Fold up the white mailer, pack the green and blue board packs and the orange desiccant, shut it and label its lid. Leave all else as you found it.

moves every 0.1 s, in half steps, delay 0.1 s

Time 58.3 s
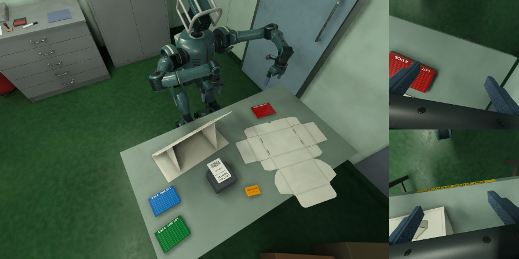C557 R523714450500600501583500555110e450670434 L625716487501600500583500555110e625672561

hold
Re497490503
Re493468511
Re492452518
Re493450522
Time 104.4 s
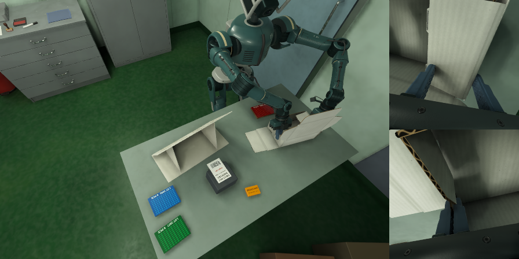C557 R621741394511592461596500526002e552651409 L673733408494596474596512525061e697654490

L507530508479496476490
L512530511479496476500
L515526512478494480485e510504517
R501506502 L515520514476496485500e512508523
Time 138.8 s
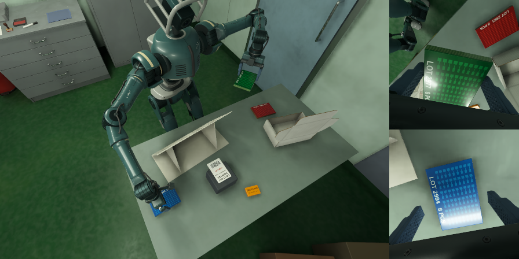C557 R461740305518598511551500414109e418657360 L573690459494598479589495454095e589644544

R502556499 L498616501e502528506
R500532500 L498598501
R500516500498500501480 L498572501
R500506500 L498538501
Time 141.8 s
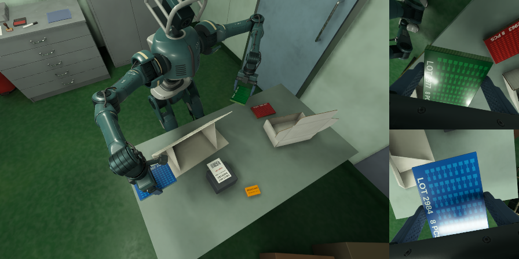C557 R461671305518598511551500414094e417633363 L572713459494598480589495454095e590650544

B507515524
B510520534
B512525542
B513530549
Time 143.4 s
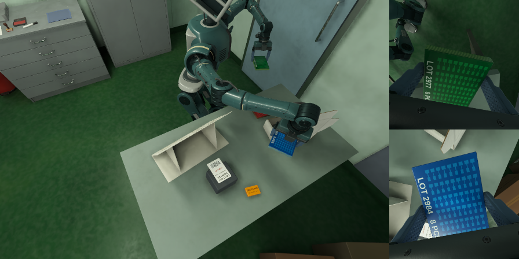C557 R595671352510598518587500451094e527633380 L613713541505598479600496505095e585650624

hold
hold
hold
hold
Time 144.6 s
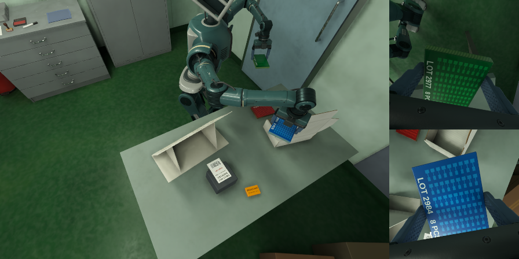C557 R595671373512598516581500441094e516636378 L614713543506598479600496506095e585650624

R485500631502526499500e467500497
R498510626502528499500
R516528615502528499500
R548556581500528500500
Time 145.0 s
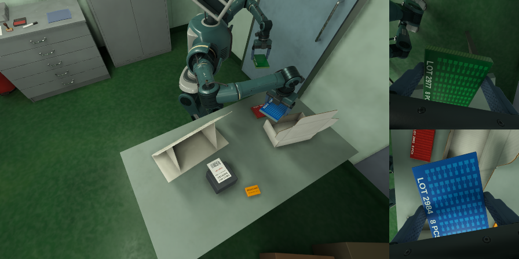C557 R594674399516598514567499426094e513635378 L614713543506598479600495506095e585650624

R576580545501528502500
R590592525502526499500
R593594522501526497500e586498522
R592592520499526498500
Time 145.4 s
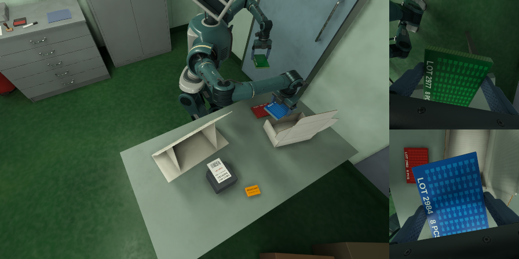C557 R612693407518598511552500414094e529634381 L614713543506598480600495506095e585650624

R591592518499526498500
R593594518499526498500
R591592516499524498500
R578578517499520498500
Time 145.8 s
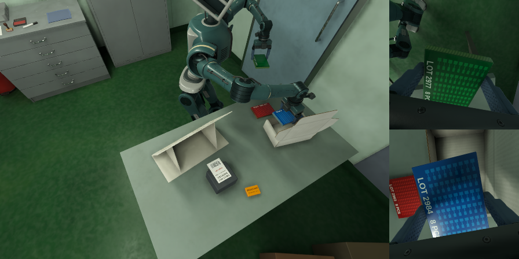C557 R631713411519598508535500406094e550640389 L614713543506598480600495506095e585650624

R560558513499516498500
R532530508499510498500
R511510502
hold
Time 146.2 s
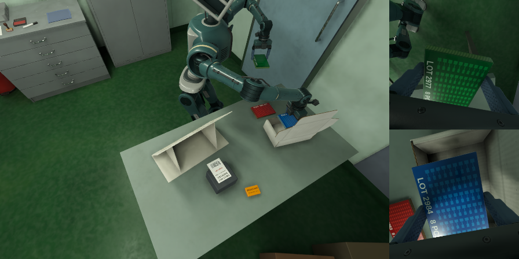C557 R639722413520598506527500404094e558644394 L614713543506598479600496506095e585650624

hold
R507508483
R513520470
R509538478
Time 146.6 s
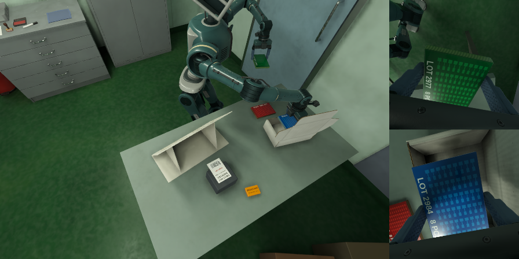C557 R640724410520598506527500404094e559646395 L614713543506598479600495506095e585650624

R504550492
R500568500e514530510
R500578500e517536513
R498574501
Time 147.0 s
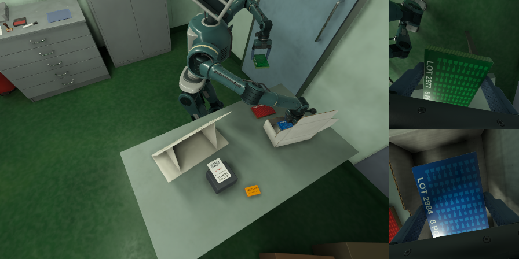C557 R641738409520598506527500404094e561654397 L614713543506598479600495506095e585650624

R498556501
R500532500
R502514499500500500510
R500502500500500500507
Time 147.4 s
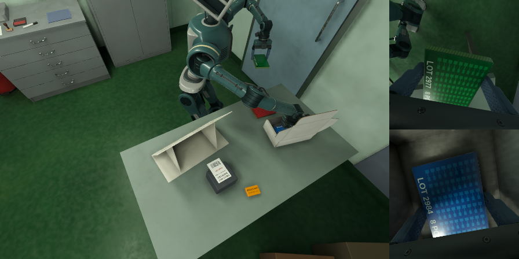C557 R641747409520598506527500404098e563659398 L614713543506598479600496506095e585649624

R498500501
hold
hold
hold
R498494501
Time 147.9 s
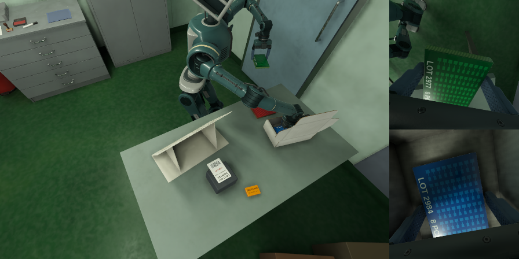C557 R641747409520598506527500404101e563659398 L614713543506598479600496506095e585649624

R498470501
R500438500
R500406500
R494392502
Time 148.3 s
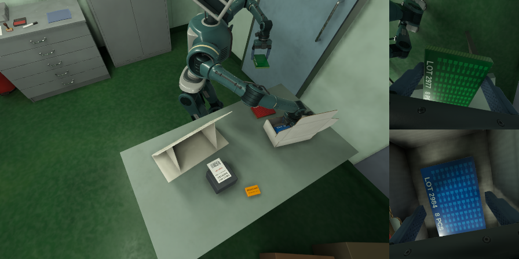C557 R641735409520598506527500404101e561652396 L614713543506598479600496506095e585649624

R473404508499500503500
R445428511499500503495e454442472
R415460499497500503500
R391488481496500506496
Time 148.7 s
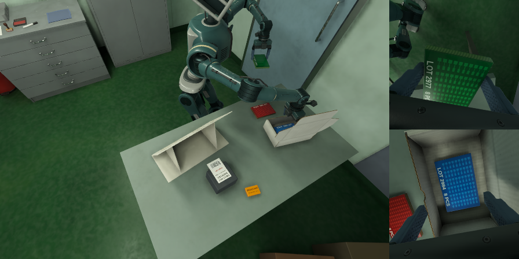C557 R630719410519598504528498404096e550640390 L614713543505598479600496506095e585650624

R379502471496500506500e401504444
R379504469496502506497e391524445
R382504466496502506500
R385504458496500506496
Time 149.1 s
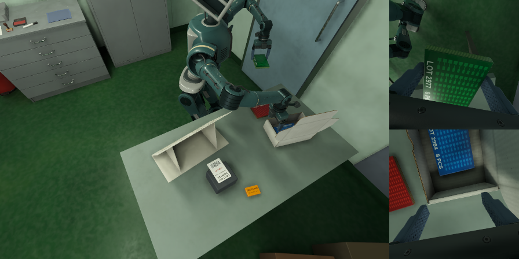C557 R605719404516599500527496404090e528643379 L614713543505598479600496506095e585650624

R406506432496500506500
R428508407494500506497
R452510388494500506500
R467510382496500506497
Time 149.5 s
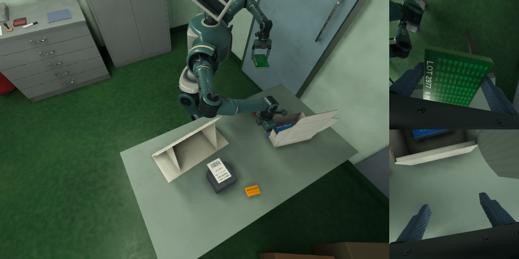C557 R589720386513599497527493404083e509649375 L614713543506598479600495506095e585650624

R474510380496502506500
R474510380493502505497
R474508380493500505500
R474508380493500505497
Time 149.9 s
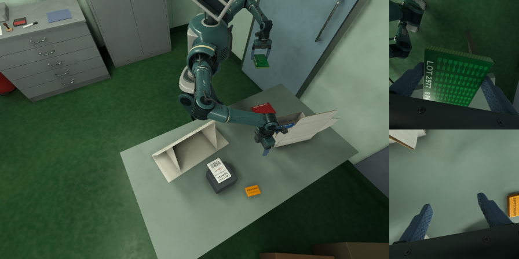C557 R583722360509599493527491404077e505651375 L614713543506598479600495506095e585650624

R474508380495500504500
R476508379495500504496
R476508379493500505500
R478508385493500505500
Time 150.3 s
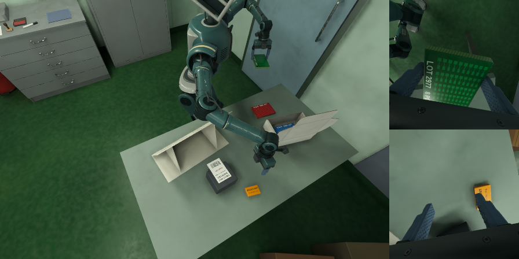C557 R578724334506599490527488404070e510652375 L614713543506598479600495506095e585650624

R480506401495500504500e551502505
R485504422494500502500e547500507
R493502458
R499500485
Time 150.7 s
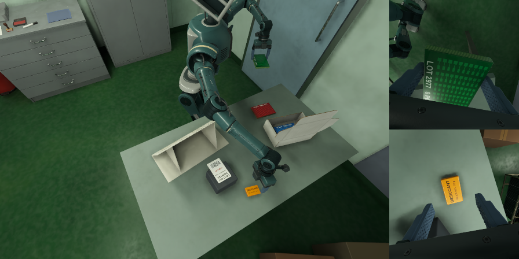C557 R574725318504599487527486405070e519652376 L614713543506598479600495506095e585650624

hold
hold
R498526501500502500500 L513502478500508500500
R494554500500504500500 L528506454501516502500
R493582498 L544512431499524503500
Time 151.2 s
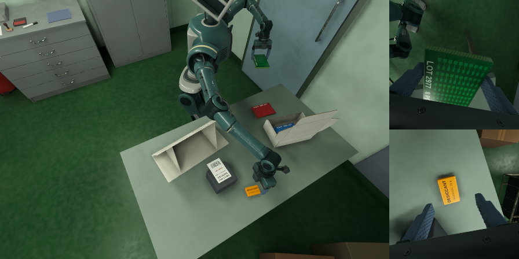C557 R574728318504599487527486405070e520655376 L615713540504598480600496502095e590649620

R493590498500502500500 L552514420499528503500
R496578499 L556514414499530503500
R500556500 L556514412499530503500e563498408
R500532500 L556516414498530501500
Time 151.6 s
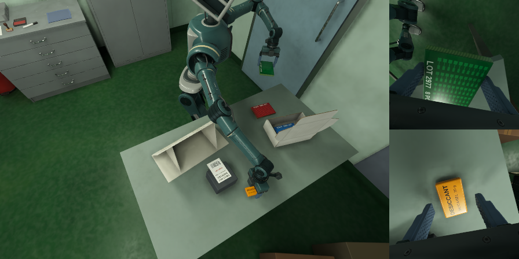C557 R573745317504599487525486404070e526662377 L627717523497598480598499481095e605649601

R500516500500500500469 L555514417498530501500
R500514500 L547512428499526503500
L537508442500520500500
L520504467500510500500
